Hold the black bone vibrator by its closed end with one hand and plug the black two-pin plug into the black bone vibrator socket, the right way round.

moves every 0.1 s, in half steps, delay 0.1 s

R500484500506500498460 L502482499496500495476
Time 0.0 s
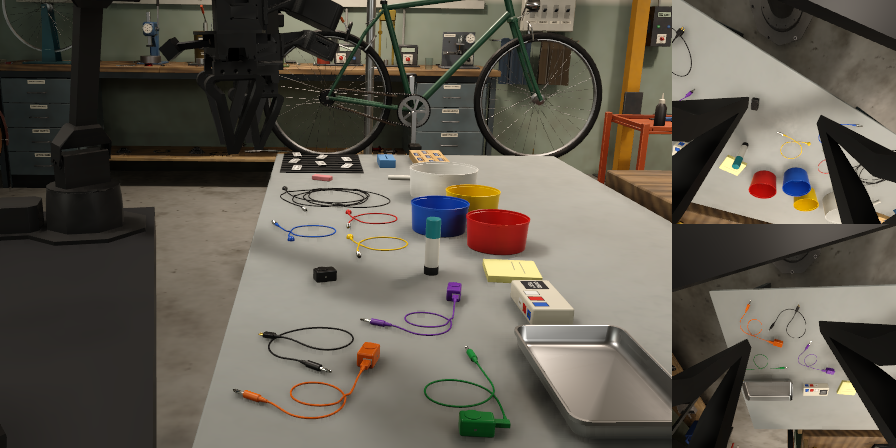C516 R474535430500600498476502597066 L474545496498600501477498597066

R500484500506500498460 L502486499500512494500
R499482498506500498480 L504492499505530492500
R501488497504488500500 L507502495515556488500
R502496499504470505500 L509510490524578484500
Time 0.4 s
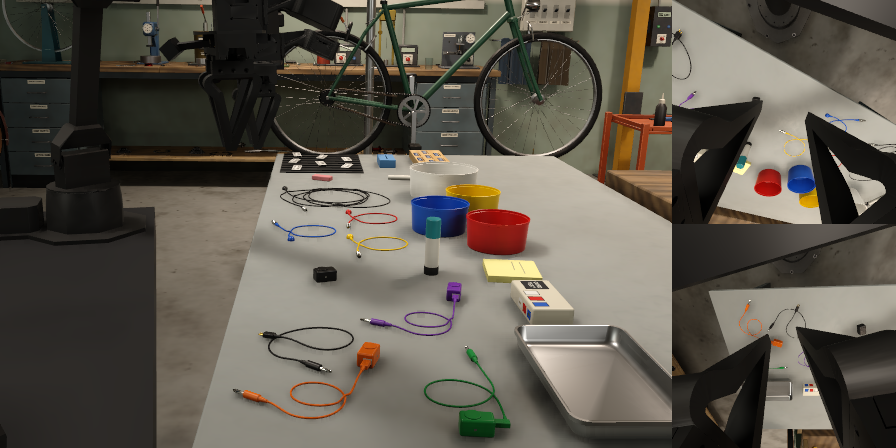C516 R474535430500600498476502597025 L474545497500600503485497599042

R505510502506444511500 L513520484530594482500
R511526507508420514500 L518526480532602483500
R514546510511404517500 L521528481536604487500
R516558509515398518500 L523530481539604490500
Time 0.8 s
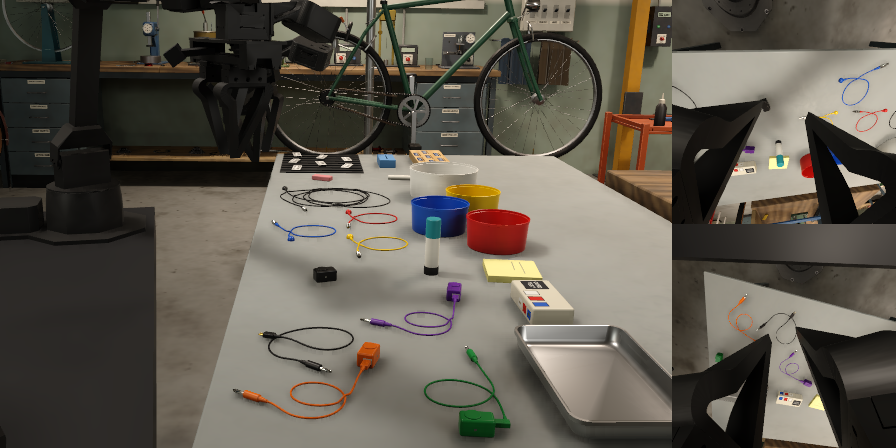C516 R475539431493600499439496579025 L477550495514597517541478588042

R514566510520396518500 L524528480541602491500
R514570510524396519500 L524528480543602494500
R515570511528396517500 L524528480545602496500
R517570511532398516500 L524530480546602497500
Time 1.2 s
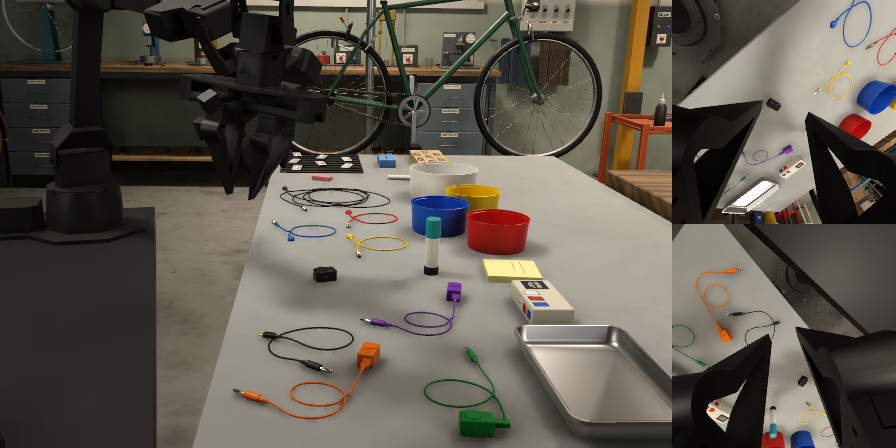C516 R476550432482598503406482528025 L481556492529592527581461545042

R518570513535398514500 L526532479549600499500
R516572513537400514500 L528534479549598500500
R516572513542400510500 L529536480552598502500
R514570514546402508500 L526536479553598504500
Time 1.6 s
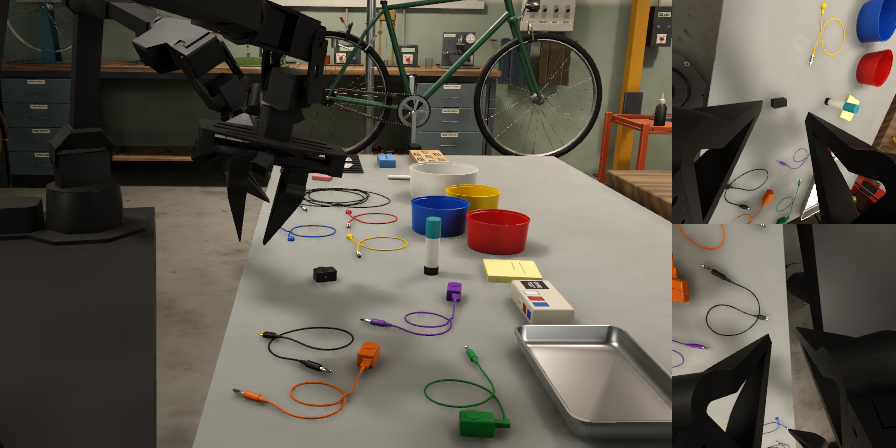C516 R479563434471595507409475467025 L485562489544584531590459485042

R514564514547406506500 L524538480555598503500
R514556514546414504500 L522540479557596504500
R511544511543424501500 L521542477556592502500
R507534508539438500500 L519542476555588503500
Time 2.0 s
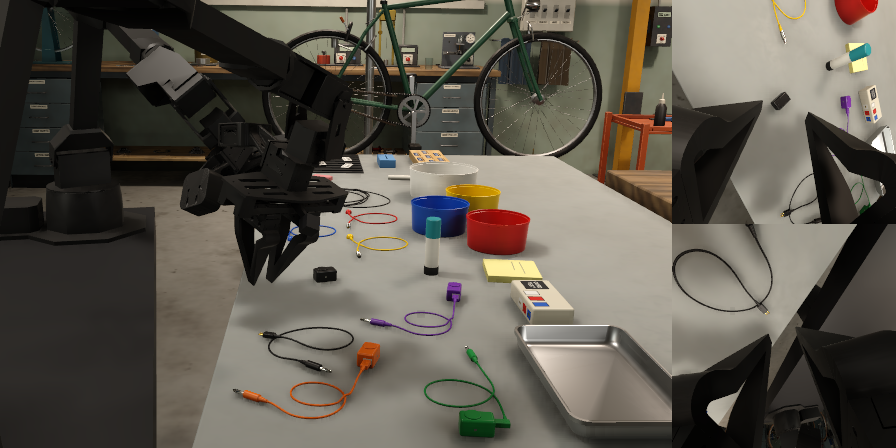C516 R480573436463592513440487421025 L489570487557577530568476431042

R506520504532454499500 L517542478546576504500
R504510505523470500500 L516542481537562503500
R505500502515484499500 L513536484526542501500
R503496503 L508530486
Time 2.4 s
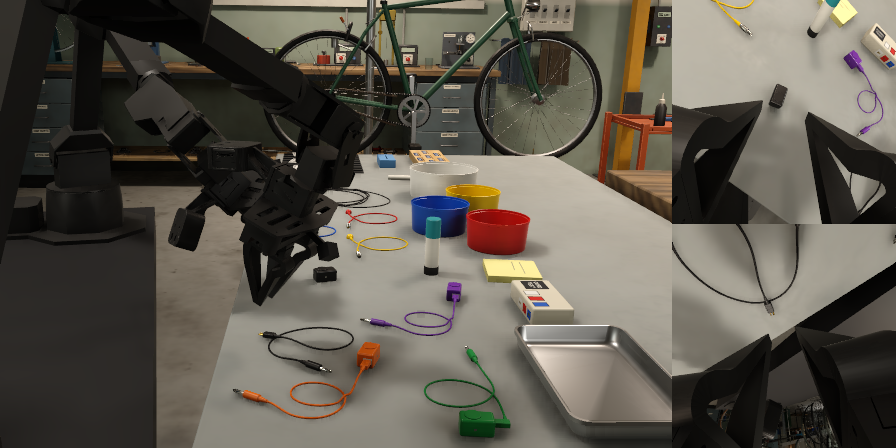C516 R480577436460590517459499409025 L491578485564573525539497408042

L505518490
hold
hold
hold
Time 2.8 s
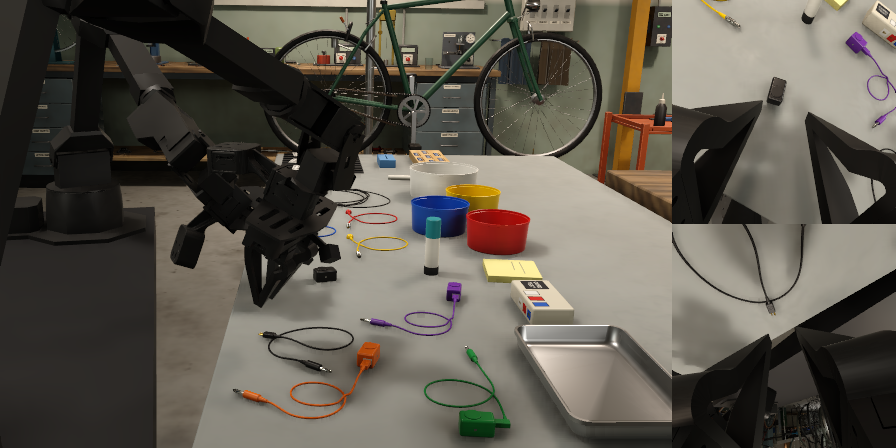C516 R481577437460590517460500408025 L492581484565572525535500406042

hold
L513492499
L527496505501500497500
L537508512504500499500
L543518518504498499500
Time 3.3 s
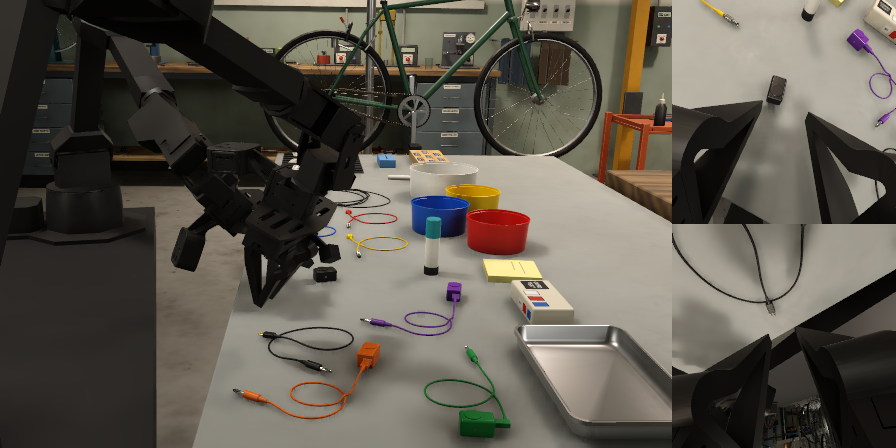C516 R481577437460590517460500408025 L493583485565572525535502406042

L540520515
L533518509501500497500
L526508501
L523498498
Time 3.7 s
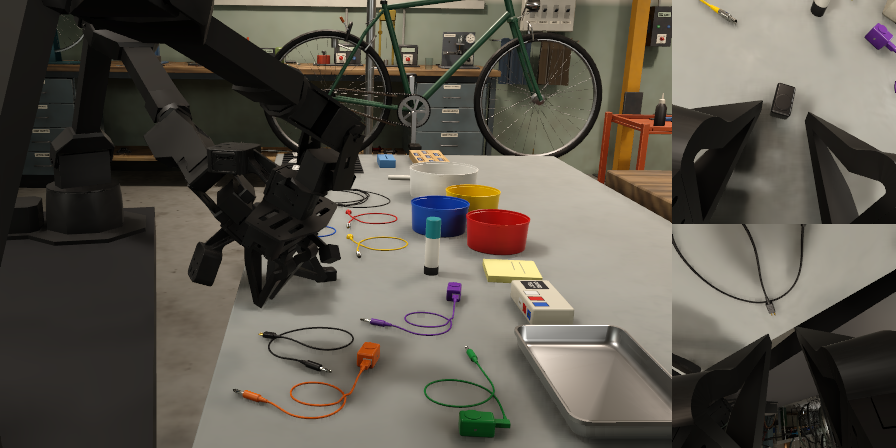C516 R481577437460590517460500408025 L497589488564572528535505406042

hold
hold
L516488498496498495500
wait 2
L516488498496498495460
L516488498496498495460
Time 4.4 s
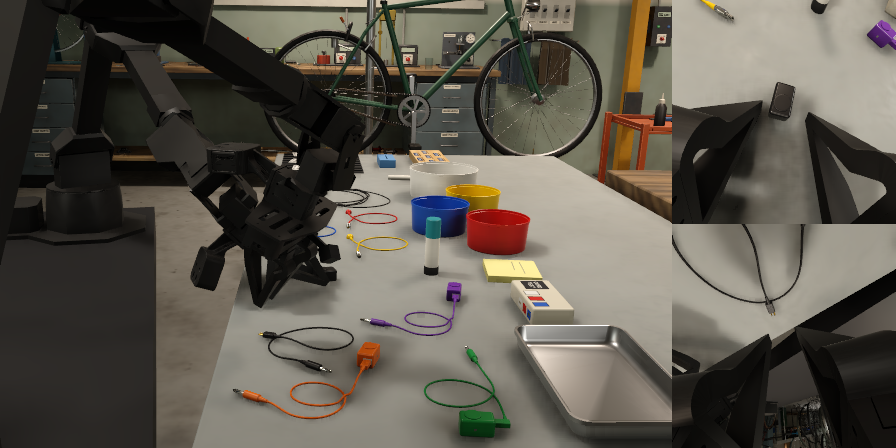C516 R481577436460590517460500408025 L497589487564572528535505406043

L516488498497500497460
L513488495497500497500
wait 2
R516496513507500508500 L504460481496502495500
R526502522510500515500 L494432462494508496500
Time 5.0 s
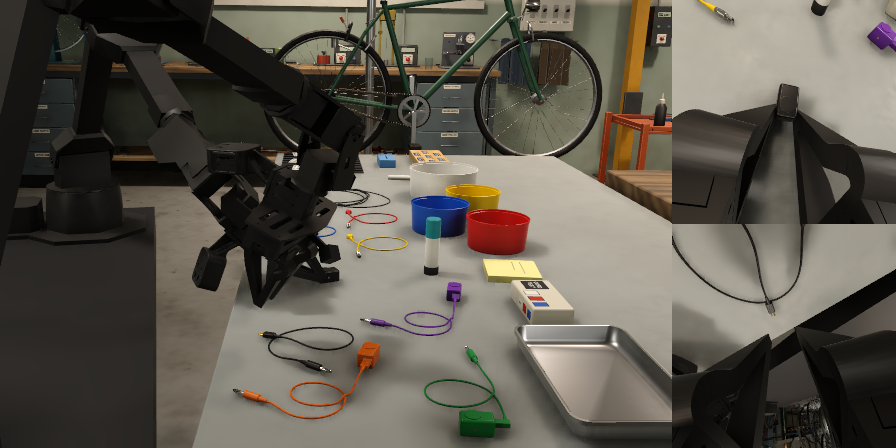C516 R480577437460590517460500408025 L498589488564571528535505407017

R531502525510502515500 L477412429494526500500
R530498523511502511500 L460400393493548503500
L449406372491564504500
L444422363491574504500
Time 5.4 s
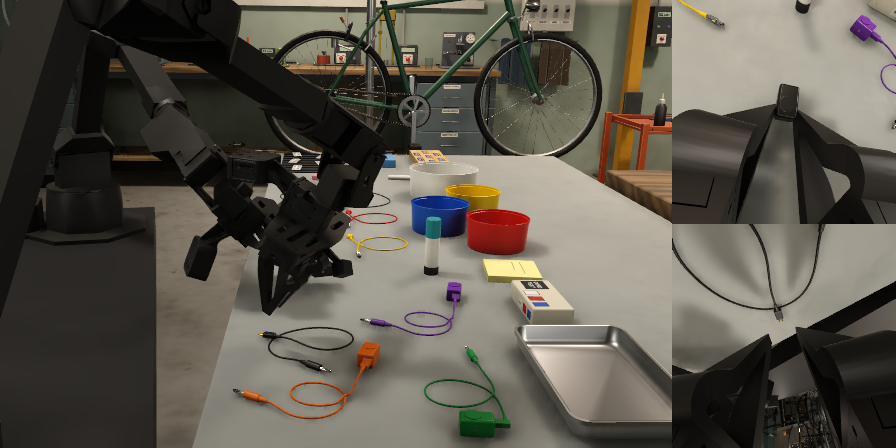C516 R483580439453586519460499408025 L494584480564574520521508403017

L446436369489574500500
L448442379489572498500
L454448396487562494500
R508484510 L461454414489552493500
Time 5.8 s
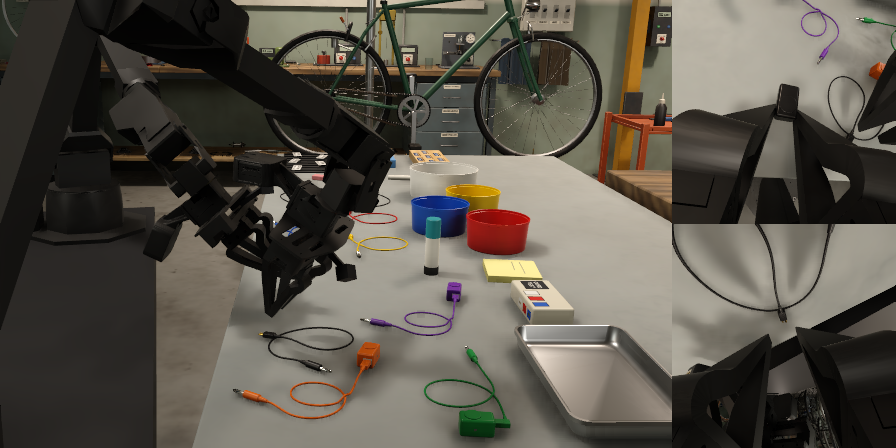C516 R483580439452585520460499408025 L486580463565576496486507401017

L470464439492538495500
L480470458494526496500
L486472475
hold
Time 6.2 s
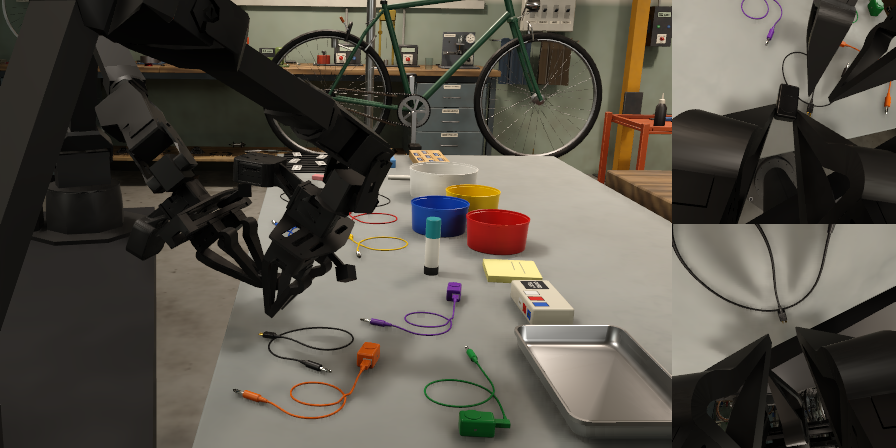C516 R483580439452585520460499408025 L481579452562576479462506408017

hold
hold
hold
R499498509504500499500
R492514507502498499500
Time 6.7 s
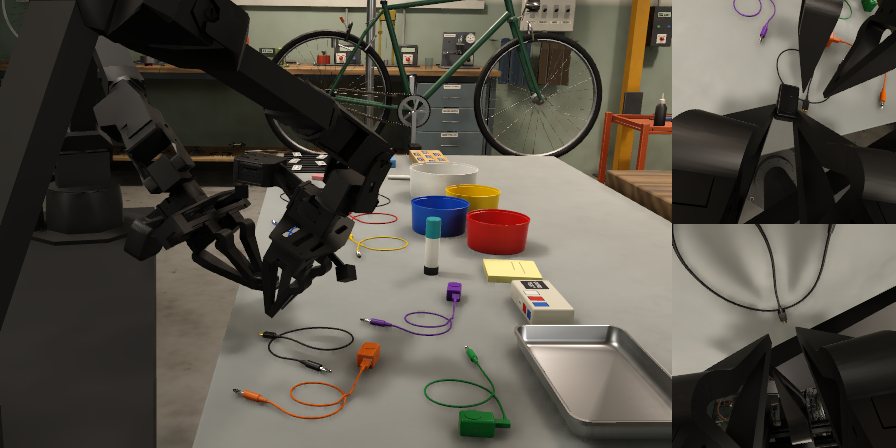C516 R483581439452585520460499408025 L481579452562576479461506408017

R489524506
R487528505
R487522505
R491512504
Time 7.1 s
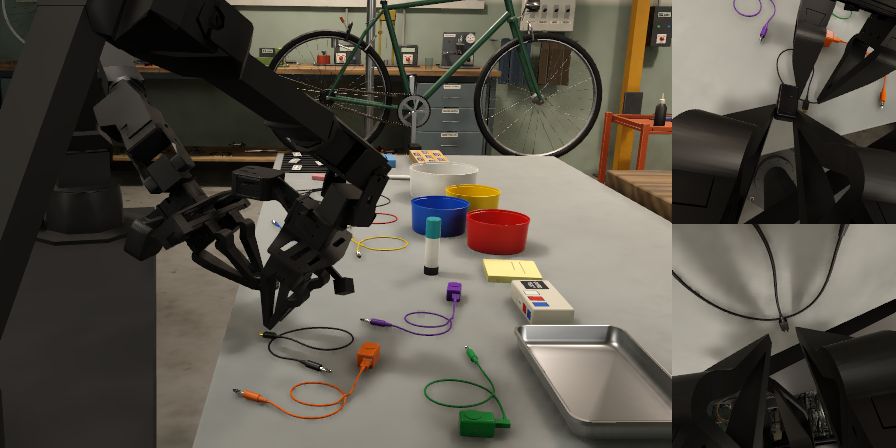C516 R483586439452585519461498408025 L480579452562576479461506408017

R493504503
hold
hold
hold
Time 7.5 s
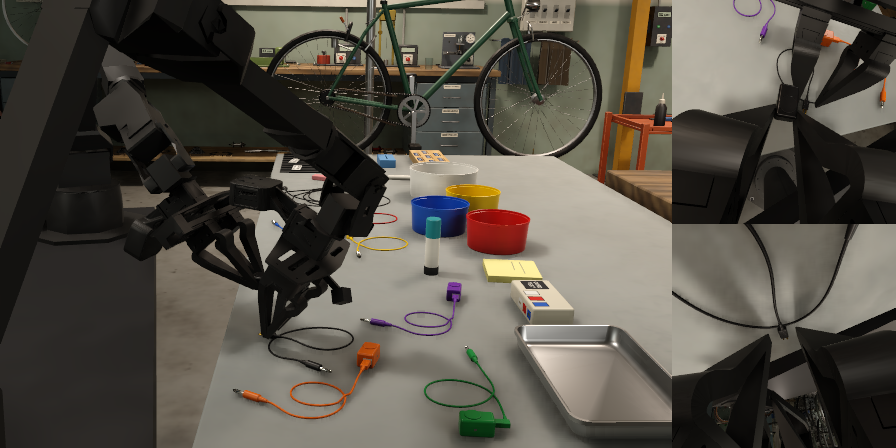C516 R482587439452585519461498408025 L480579452562576479461506408017

hold
R499496503503500501500
R501498502
R502500499
hold
R504496500502502499500
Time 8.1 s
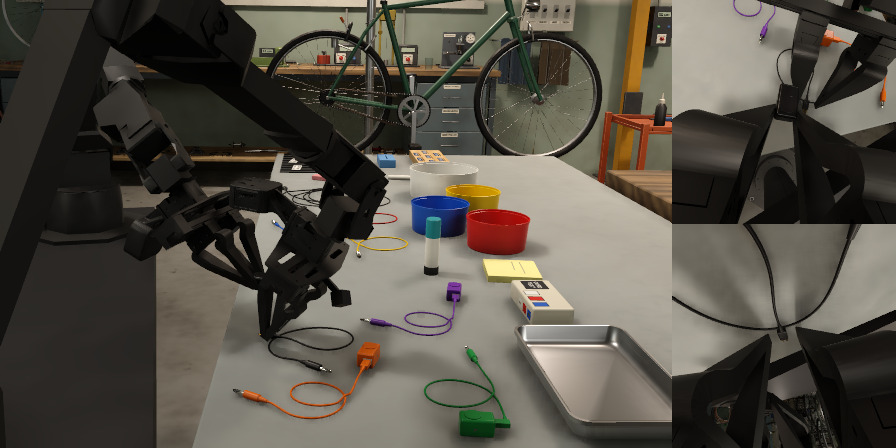C516 R482588439451585519461498408025 L480579452562576479461506408017

hold
hold
R504494500502502499475
hold
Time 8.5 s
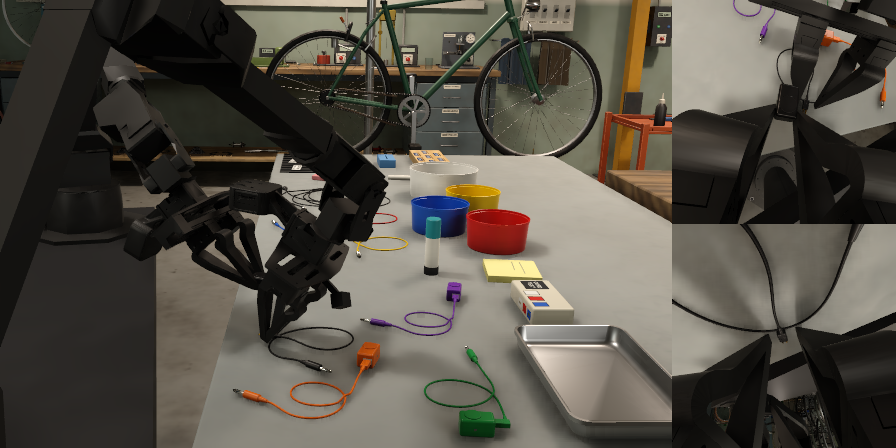C516 R482588439451585519461498408007 L480579452562576479461506408017

hold
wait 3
R514462503504502499500 L499472464492508495500
R527434503506502498500 L501472442487514494500
R551418498505502496500 L510472436486514492500
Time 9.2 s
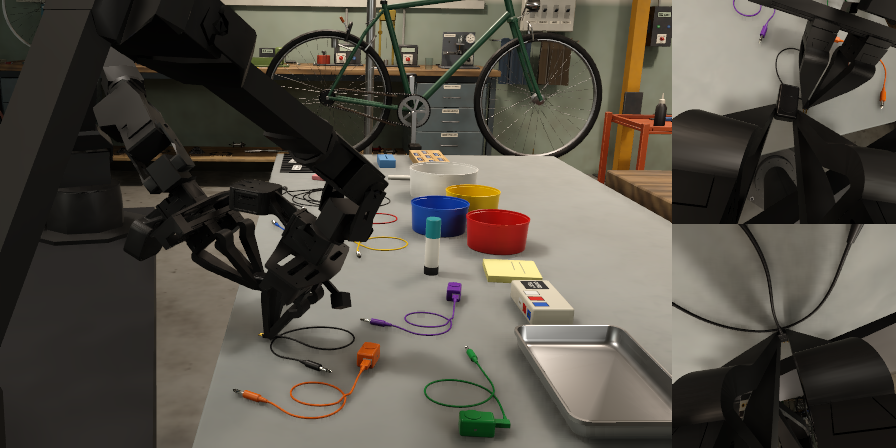C516 R482588439451585519461498408007 L480579452562576478461506408017

R576410497 L517474449
R584414496507504491500 L518474469492506495500
R577422499507506489500
R547438506 L513474489
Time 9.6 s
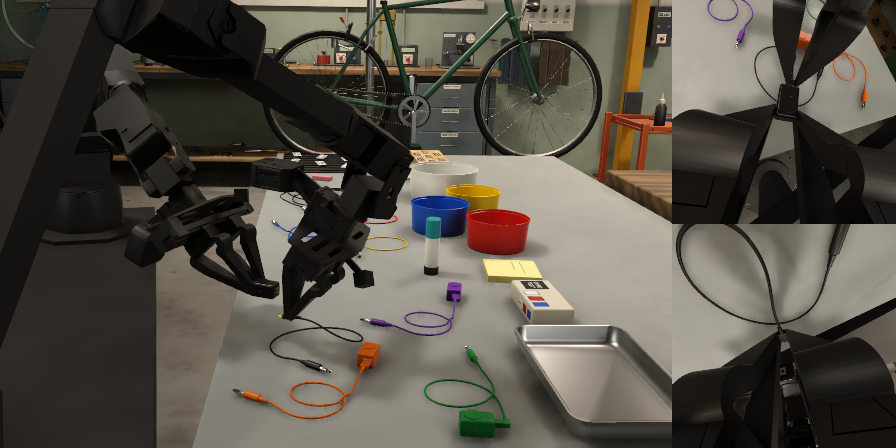C516 R489580437451585518461497408007 L481579445561574472456503410017

R516450515
R502460516506500493500
hold
hold
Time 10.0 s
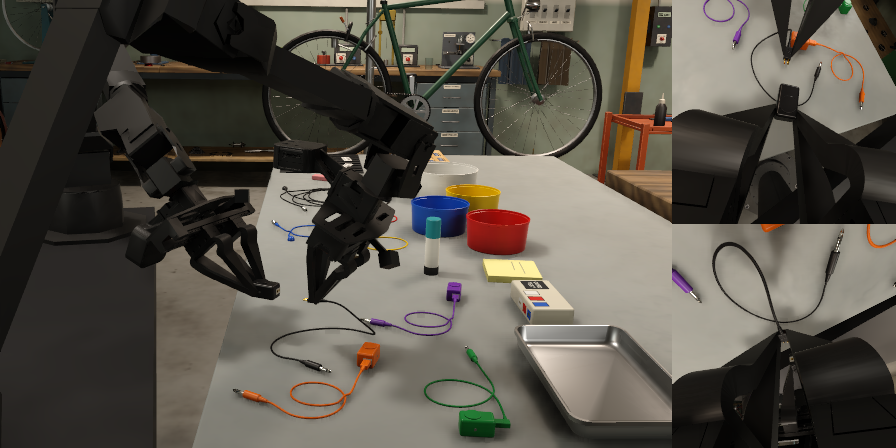C516 R495576437453586519458498409007 L481579444561574471455503411017

hold
hold
R498480507507500502500
R495488504505500507500
R489490504505502513500
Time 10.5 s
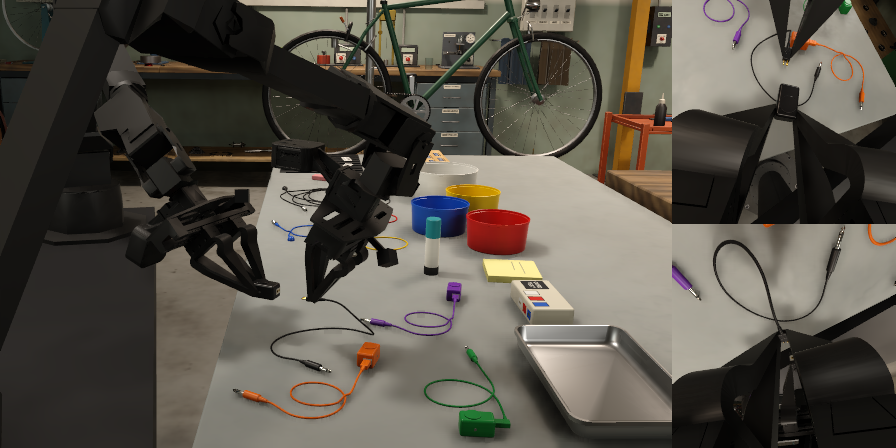C516 R494576437453586519459498409007 L482579444561574471455503411017

R486490503506502517500
R485486506507502519500
R483484506509502518500
R485484506508502514500
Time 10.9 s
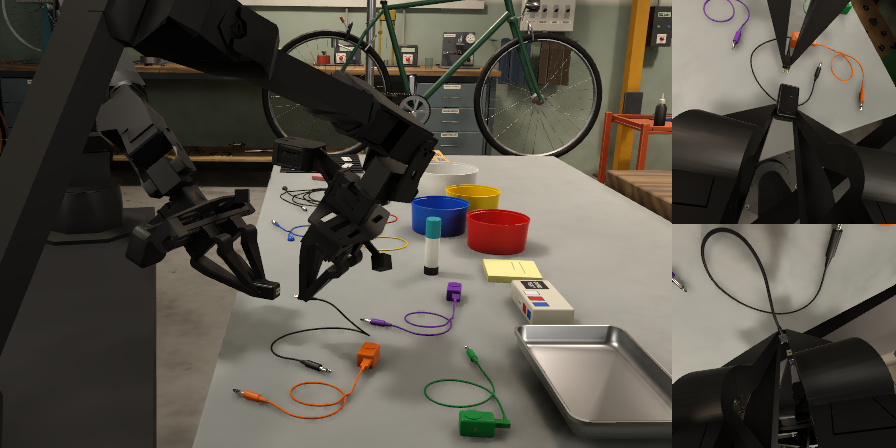C516 R492576438447582521459496409007 L482579444561574471455503411017

R487484505507502512500
R491486504
R494488502505502507500
hold
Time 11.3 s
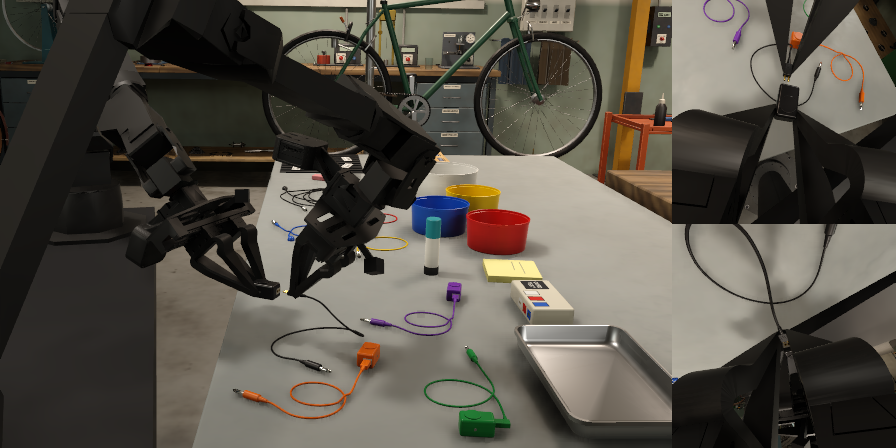C516 R489575439441578523458495409007 L482579444561574471455503411017

hold
R502490499503500501500
hold
hold
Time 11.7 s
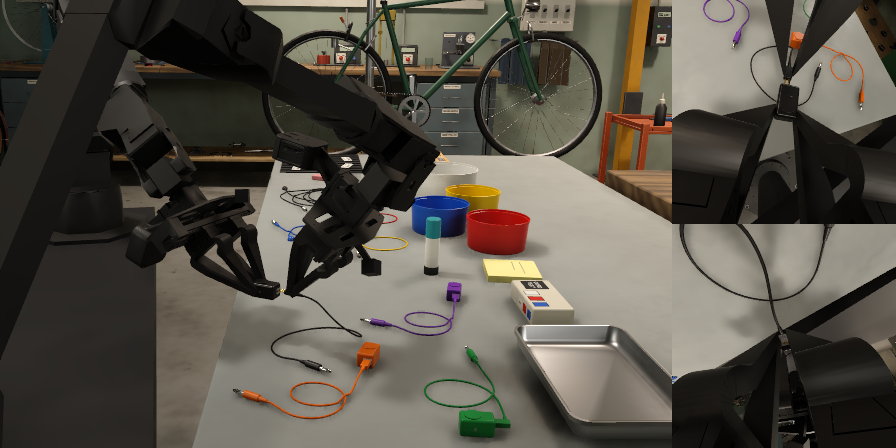C516 R488575439440577523458495409007 L482579444561574471455503411017

R497492503
R494494507
R492494507
hold
R491484510504500499500
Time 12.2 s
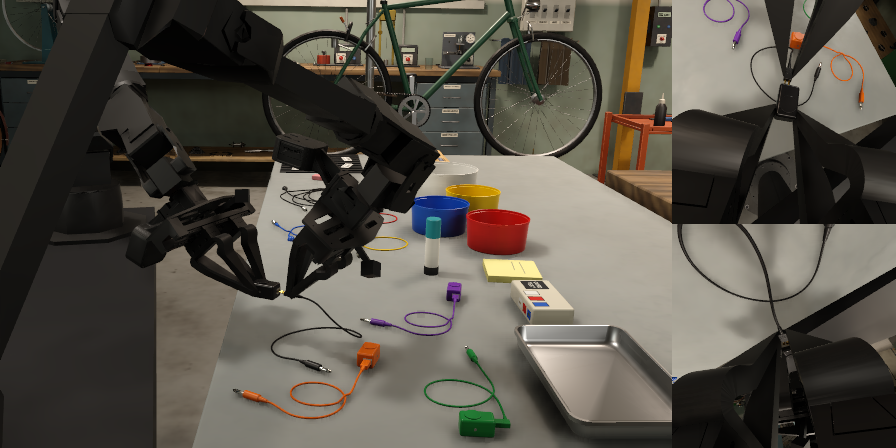C516 R488575439440577523458495409007 L482579444561574471455503411017

R489476511506500498500
R489472511
R489472511 L511474494494500496500
R489472511
hold
L511474494
hold
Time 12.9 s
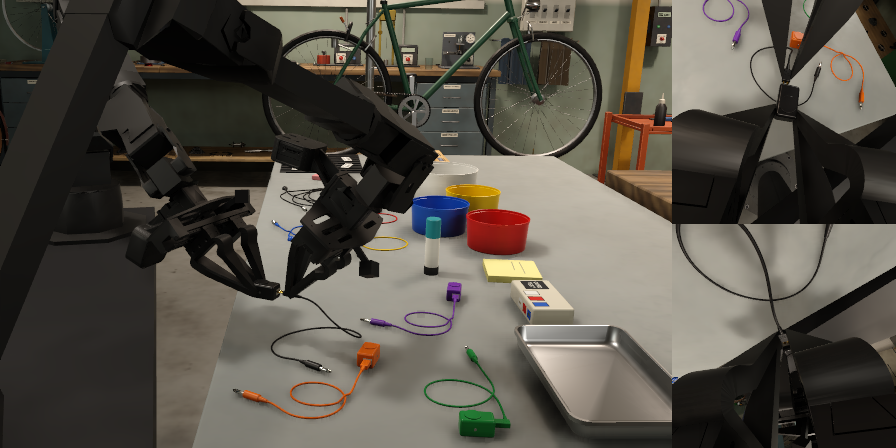C516 R488575439440577524457495410007 L482579444561574471455503411017

hold
R488474513506498498500 L515478501496498495500
R486474514506496500500 L521480505
R482472515507496502500 L523482510497496497500
R479472517 L527484513
R477470519 L527482515497494497500
R476470520
L525480514
R475472518 L523478510497496497500
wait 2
R480472516 L519478506497498497500
R482472515 L513480501
L516480503
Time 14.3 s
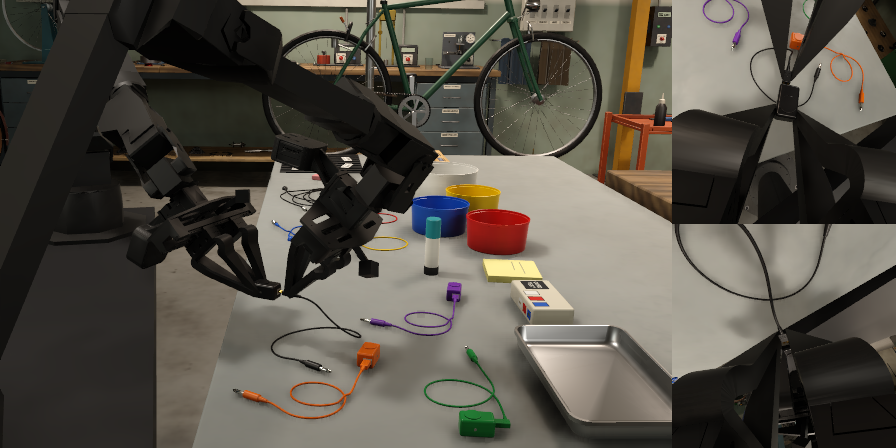C516 R488575439440576524457494410007 L482579444561573471455503411017

R479470517 L517482504
R475470518
L519480506
R473470519
R473472519 L519478504
L519476504496498495500
hold
hold
R480474516 L516478503
R484474515 L513478501
R482474515 L515480501497498497500
R481472518 L516482503
R479472519 L519480504
R477472519
L519478504
R477474519 L519476504
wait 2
R493480511506498500500
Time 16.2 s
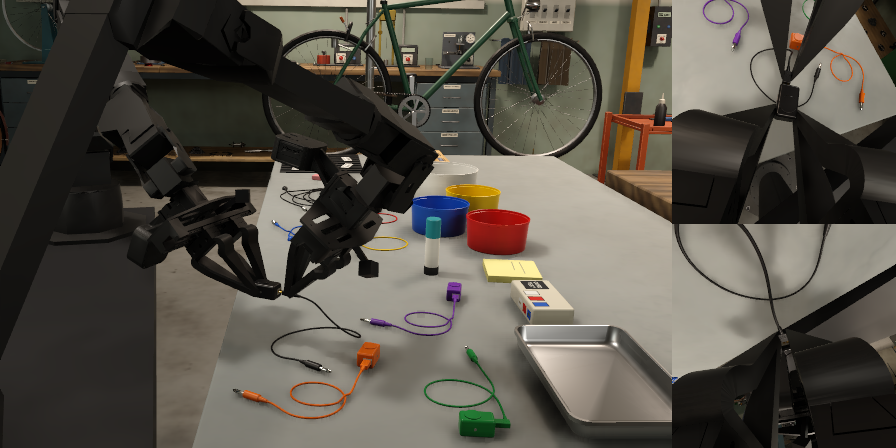C516 R488575439440576524457494410007 L482579444562573471454503411017

R508484505506500498500
R512486504
R514484503
L520476501496498495500
L517476500
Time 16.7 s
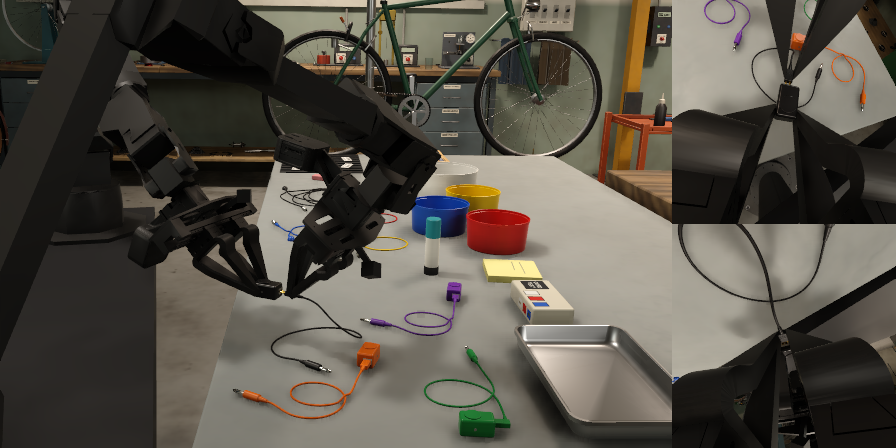C516 R489575439440576524457494410007 L482579445562574472455503411017

hold
hold
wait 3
R510482509504500499500
R511482511
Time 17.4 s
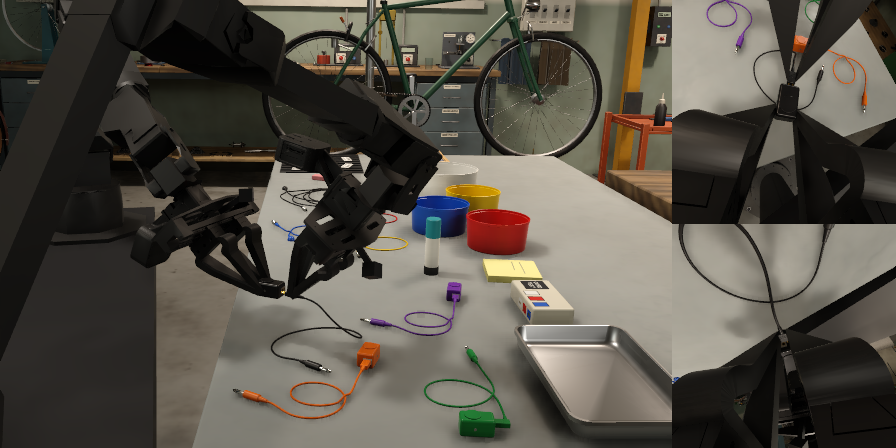C516 R489575439440576524457494410007 L483578445562573472455504411017

R512482510
R512482510503502497500
hold
R512482508
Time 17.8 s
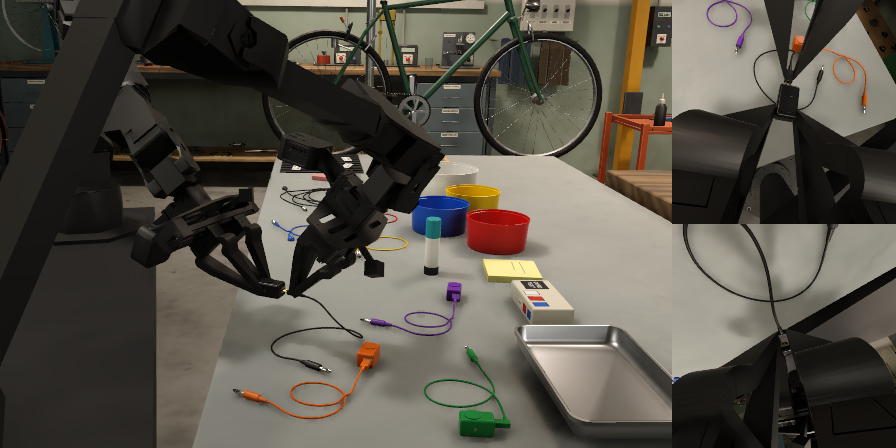C516 R489575439440576523457494410007 L483578445562573472455504411017

hold
R509482507
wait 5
R502474510506500498500
R498466511507500495500
R495468508
R492470507506500498500
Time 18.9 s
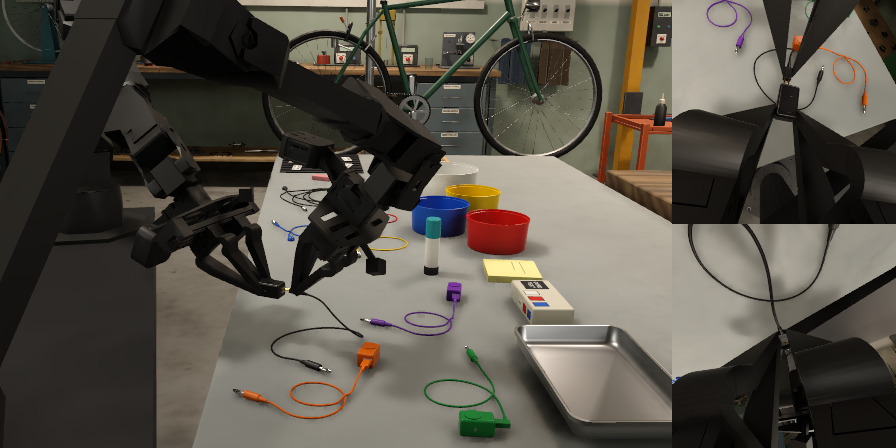C516 R490575440440576523457494410007 L483579445562573472455504411017

R491472505
R489472506
R490472508
hold
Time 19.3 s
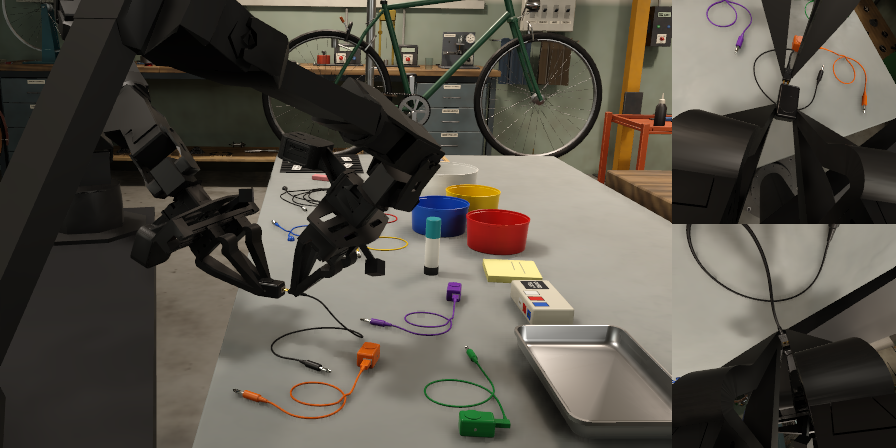C516 R490575440440576523457494410007 L483579445562573472455504411017

R489470511
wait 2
R487472511 L515478499
R484472515506496500500 L516478503497498497500
R482470515 L519480504
R479470517507496502500 L519480506
R477468517 L522480507497496497500
hold
R475470518 L522478507496496495500
L522476507
hold
R475472518 L519476506
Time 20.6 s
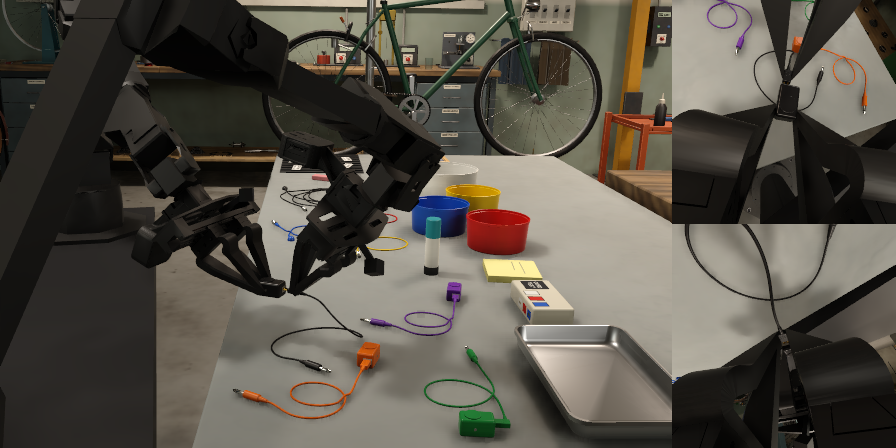C516 R489575440439576524457494410007 L483578445562573472455504411017

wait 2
R491472510508498499500
R503470503510500498500
R507470502513500499500
R506470500513502499500
R506470500513502499500
hold
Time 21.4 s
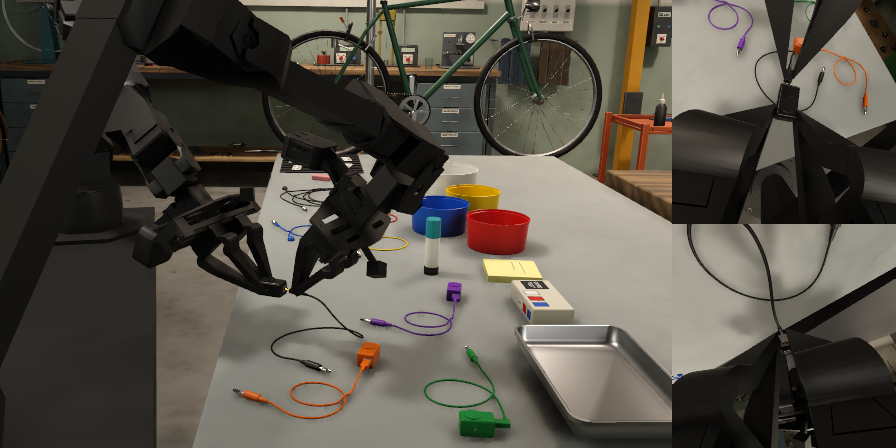C516 R490575440439575526457495410007 L484578445563573472455505411017

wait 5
R507474506506502498500
R508480510
R512480510504502499500
R514480510
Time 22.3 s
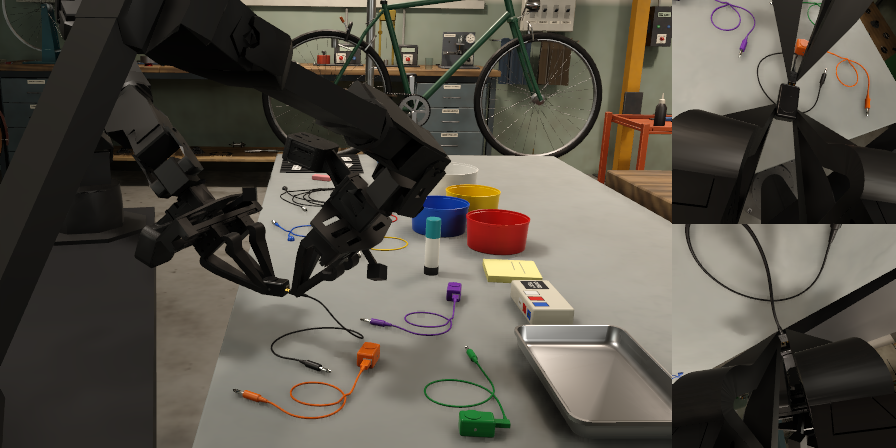C516 R490575439438574527457496410007 L484578446563573473455505411017

R514482510
R516482509
hold
R513482506
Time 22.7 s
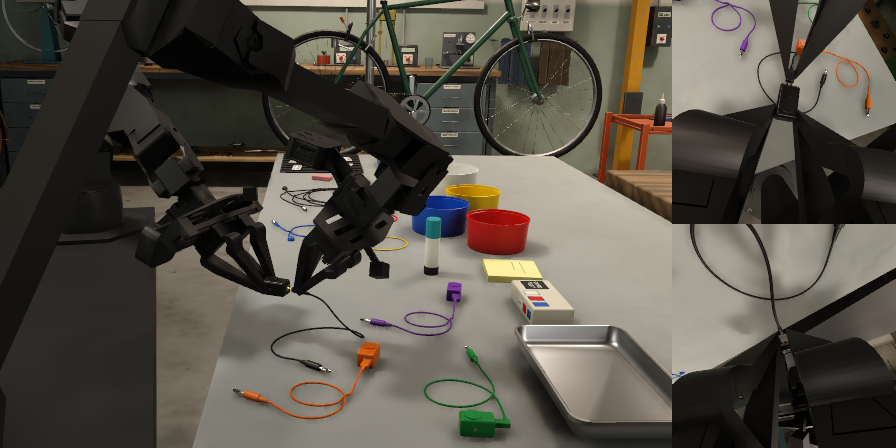C516 R491574440438574526457496410007 L484578446563573473456505411017

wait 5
R505484507503500497500
R502484510503498497500
R500484511
R498482511
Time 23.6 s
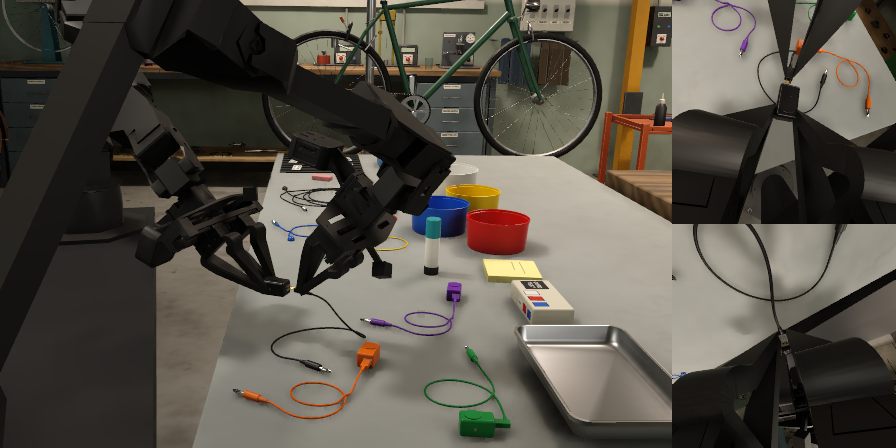C516 R491574440438574526457495410007 L484578446563573473456505411017

R494478513506500498500
R490472512
R490470512
hold
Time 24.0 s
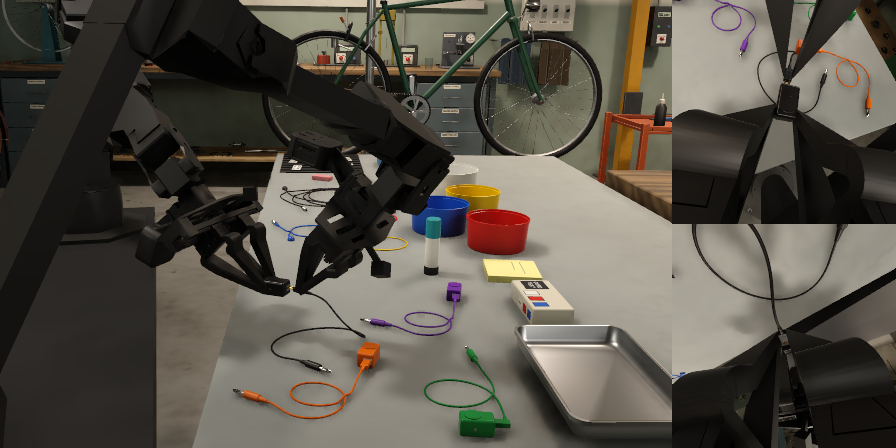C516 R491574441438574526457495410007 L484578446563573473456505411017

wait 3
R496468512506498493500
R501466513506498487500
R501464513504496483500
R502462512503496480500
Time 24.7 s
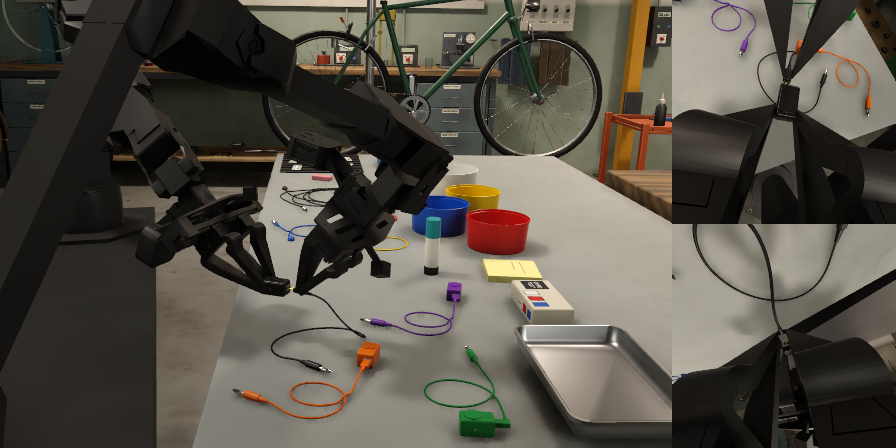C516 R491575441440576525457495410007 L484578446563573473456505411017

R502460512504496481500
R504460511504498483500
R504460511
hold
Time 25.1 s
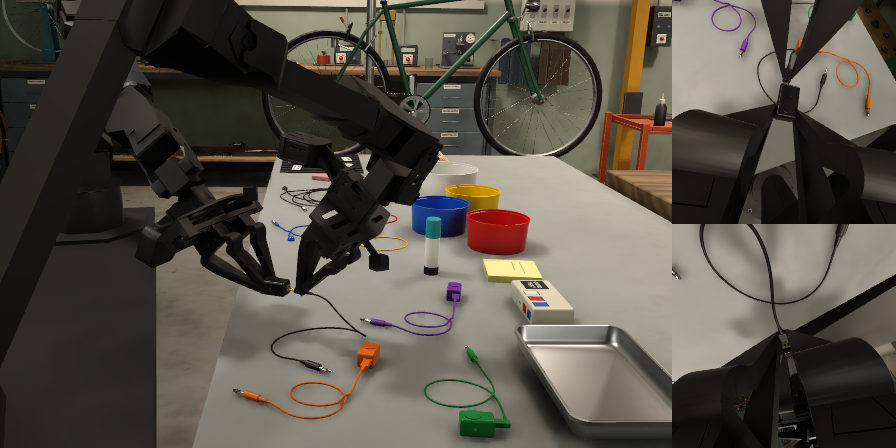C516 R491575441444580522458495409007 L484578446563573473456505411017

R503460514509498490500
hold
hold
R501460513
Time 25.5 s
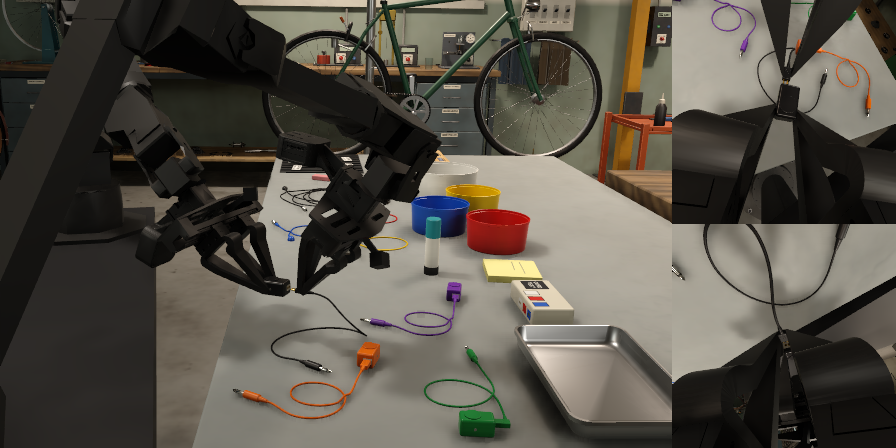C516 R491575441444580521458495409007 L484578446563573473456505411017

hold
hold
R498458511509500496500
R496458512
R494456513508500499500
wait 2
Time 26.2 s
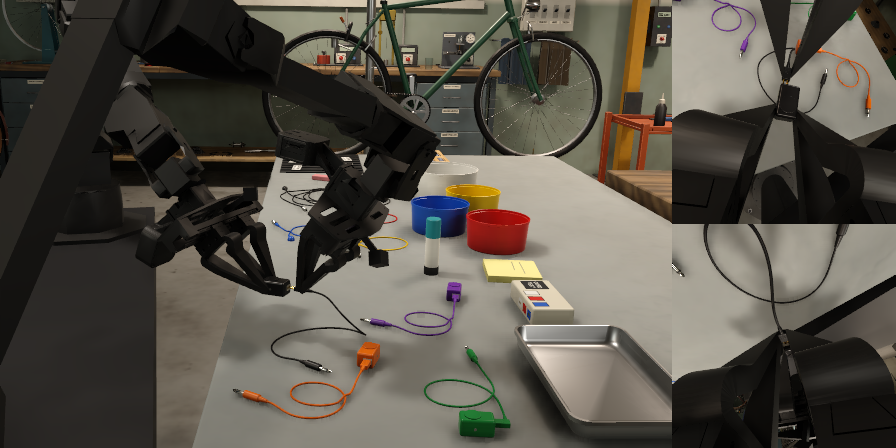C516 R491575441444580522458495409007 L484578446563573473456505411017

R496460512510498498500
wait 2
R494458513
R492458512
R490458512508496499500
R488460513
R484464515 L513476499
R480470516506496500500 L516474503496498495500
